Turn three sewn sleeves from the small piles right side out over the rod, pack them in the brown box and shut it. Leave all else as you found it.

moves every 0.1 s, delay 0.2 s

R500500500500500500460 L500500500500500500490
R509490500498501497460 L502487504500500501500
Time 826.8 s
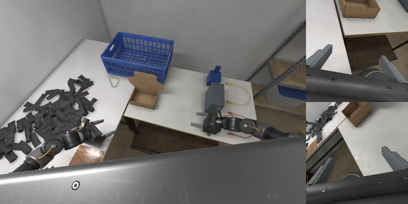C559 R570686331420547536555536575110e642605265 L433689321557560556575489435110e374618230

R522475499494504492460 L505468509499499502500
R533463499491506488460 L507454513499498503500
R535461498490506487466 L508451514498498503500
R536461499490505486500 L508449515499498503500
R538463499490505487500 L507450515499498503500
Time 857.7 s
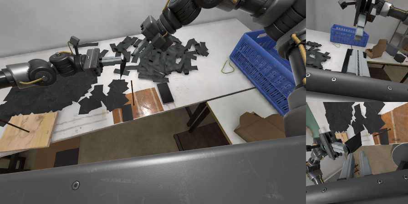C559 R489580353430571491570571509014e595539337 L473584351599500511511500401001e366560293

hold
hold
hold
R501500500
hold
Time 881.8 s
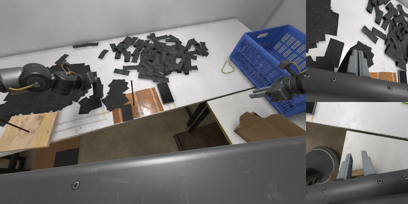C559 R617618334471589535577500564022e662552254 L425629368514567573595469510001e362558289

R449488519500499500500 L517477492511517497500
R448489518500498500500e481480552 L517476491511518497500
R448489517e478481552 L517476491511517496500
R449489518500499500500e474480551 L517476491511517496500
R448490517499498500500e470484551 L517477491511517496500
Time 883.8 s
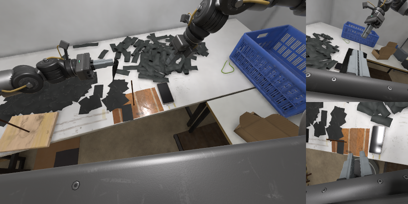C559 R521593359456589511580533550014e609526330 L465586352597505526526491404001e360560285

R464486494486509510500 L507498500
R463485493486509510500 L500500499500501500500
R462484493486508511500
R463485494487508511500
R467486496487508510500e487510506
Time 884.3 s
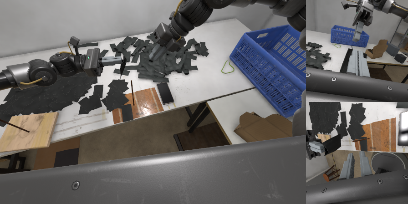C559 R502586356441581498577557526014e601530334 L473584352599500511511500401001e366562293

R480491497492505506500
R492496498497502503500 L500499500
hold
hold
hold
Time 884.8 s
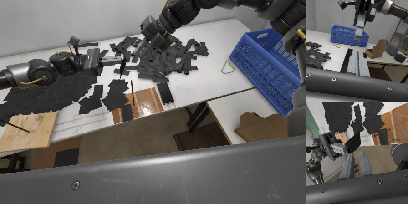C559 R489580354430571492571570508014e596534337 L473584352599500511511500401001e366561293

hold
hold
R500501500
hold
hold
hold
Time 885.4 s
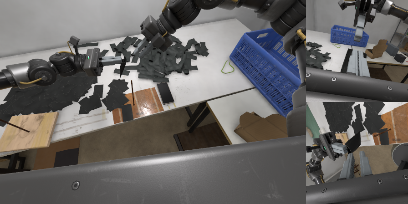C559 R489581354430571492570571508014e596535337 L473584352599500511511500401001e366561293

R490502497
R480505494
R475508493
R477508495
R485508496
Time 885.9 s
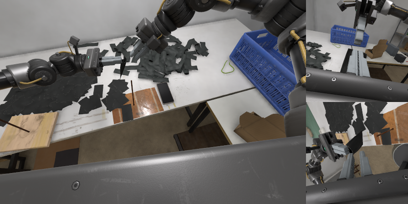C559 R483582353430571492570571508014e593535338 L473584352599500511511500401001e366561293

R493508498
R498508499
R499507500
R499506500
R498506500
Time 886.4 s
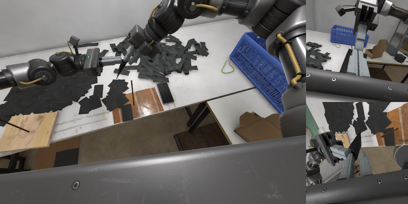C559 R478586351430571492571570508014e587538340 L473584352599500511511500401001e366561293

R498505499
R498505499
hold
R499501500
hold
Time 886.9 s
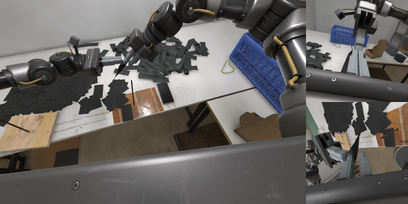C559 R477589351430571492570571508014e586540340 L473584352599500511511500401001e366561293

R500500500500500500486
hold
hold
hold
R500500500500500504500 L500501500
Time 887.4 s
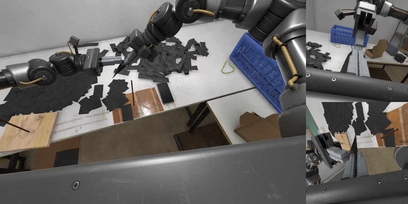C559 R477589351430571492570571508002e586540340 L473584352599500511511500401001e366561293

R501500500499500511500 L501502500
R504500501498500516500 L501503500
R506500502498500518500 L502503500
R505499502498500519500 L502503500
R504499501497500519500 L501503500
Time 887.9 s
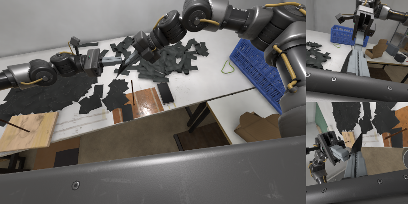C559 R478589352420559491558581507002e592548339 L473585352599500511511500401001e366562293

R504499501497500519500e522532488 L500503500
R505499502498500518500e519532487 L500503499
R505500502499500514500e512527490
R503500501499500508500e506516494
L500500500
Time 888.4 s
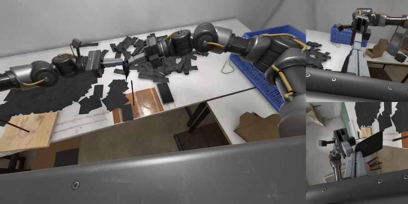C559 R480589352405530489530595504002e603565334 L473586352599500511511500401001e366563293

hold
hold
R500512499498500500500 L500512499499500500500
R501524499497500500500 L500524499497500500500
R501531499496500500500 L500531500496500500500
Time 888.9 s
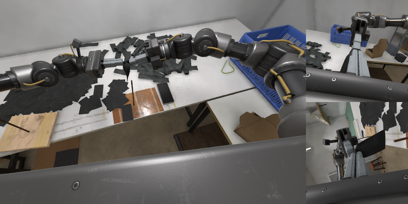C559 R480589353404526489526597503002e605569332 L474587352599500512512500401001e367563294

R500530500497500499500 L500530500496500499500
R500525500 L500525499
R501521500 L500521499
R501518499 L500518499
R501517500 L501518500
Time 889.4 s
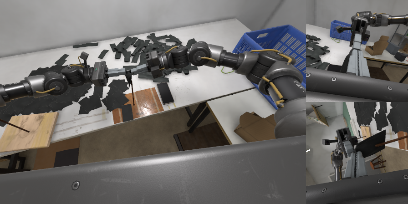C559 R480603352404526487527596498002e603576331 L474601352599500512512495401001e369571294

R501518500 L501518500
R501518500 L501518500501500501500
R500518500501501501500 L501518500
R500518500 L501518500501500500500
R500518500501500500500 L500518499502500500500
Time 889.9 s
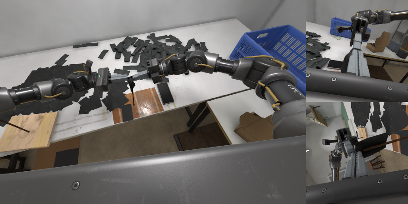C559 R481613352404526487527596498002e602581329 L474610352599500512512495401001e371576294

R499518499501500500500 L499518498
R499518498501500500500 L498518498
R500519497502500500500 L499518497501500500500
R500519497 L499518498
R499519498501500500500e496506499 L499519498501500501500
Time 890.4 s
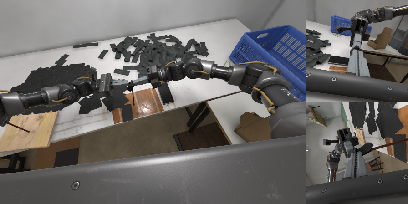C559 R480622352404526488526597501002e601586328 L474620351599500512512498401001e374581295

R499519498501500499500 L498519498501500501500
R499519498 L498518498
R499517498501500500500 L498516498501500500500
R499515499 L499514498
R499513498 L499514498
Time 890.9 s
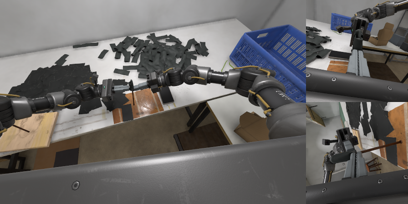C559 R480631351404526488526596503002e599590327 L473629350599500512512499401001e377587294

R499513498 L499514498
R499512498 L498512498
R499510499 L499510498
L499507499
R501505500
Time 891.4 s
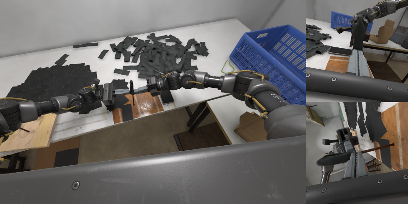C559 R479637350404525489525597503002e596594325 L472635349599499512512500401001e379591293

hold
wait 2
L499503500499500501514
L499503500499500501511
hold
hold
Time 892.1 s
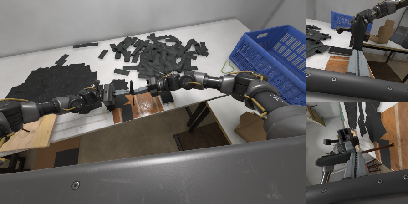C559 R479638350404525489524597504002e596595325 L473636349599499512512500401002e379592294

R500500499500500499514
R500500499500500499508
hold
hold
hold
